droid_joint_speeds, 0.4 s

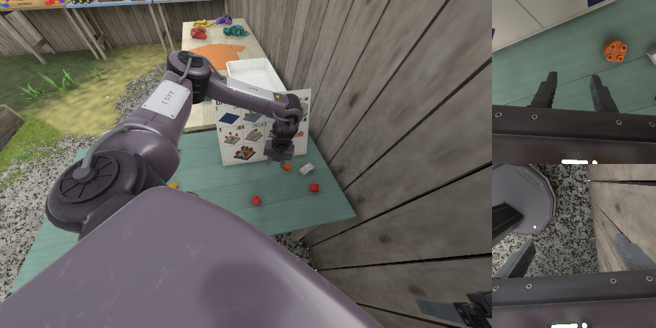R joints 159 67 -138 141 -84 28 110, 316 -267 285, 0 0 -100, 70 -71 0, 110. L joints 91 38 -113 88 -68 1 -15, 507 205 63, 0 0 -100, 40 -91 0, 45. Torso joints 699. Base. Head 39 55. Camera 111 45 659, 44 36 -82, 63 -78 0

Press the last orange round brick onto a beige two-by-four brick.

[0.01, 0.00, 0.00, 0.01, 0.00, 0.00, 0.01, 0.00, -0.11, -0.58, -0.06, -0.79, 0.07, 0.23, -0.14, 0.59, 0.001, 0.000, 0.000, 0.000, 0.00, 0.00]
